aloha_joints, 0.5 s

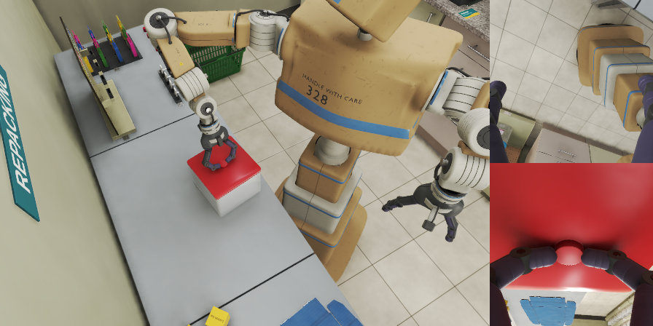R joints 98 64 -114 132 -56 -7 -5, 302 -268 967, 12 31 -94, -93 37 0, 21, tips 0 -21 131, 0 16 132. L joints 146 44 -123 128 -73 35 -102, 300 298 1152, 0 0 -100, 0 -100 0, 126, tips 0 75 146, 0 -74 147. Torso joints 586. Base. Camera 785 151 1925, -45 -32 -83, -53 85 -4
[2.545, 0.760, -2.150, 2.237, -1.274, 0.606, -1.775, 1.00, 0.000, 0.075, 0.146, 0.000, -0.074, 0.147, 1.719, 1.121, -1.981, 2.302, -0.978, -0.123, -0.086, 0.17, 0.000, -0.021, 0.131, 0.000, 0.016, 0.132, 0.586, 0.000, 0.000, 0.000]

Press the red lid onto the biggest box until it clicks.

[2.544, 0.759, -2.150, 2.236, -1.274, 0.606, -1.776, 1.00, 0.000, 0.075, 0.146, 0.000, -0.074, 0.147, 1.719, 1.121, -1.983, 2.300, -0.980, -0.122, -0.088, 0.24, 0.000, -0.027, 0.131, 0.000, 0.022, 0.132, 0.586, 0.000, 0.000, 0.000]
